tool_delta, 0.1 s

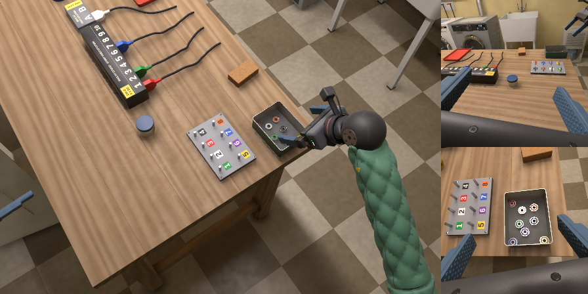R 198 879 500, -47 73 49, 72 0 69, 110. L -436 761 317, 69 19 70, 63 31 -71, 110. Camera 1040, 0 90 45, 100 0 0

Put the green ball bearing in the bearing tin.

done
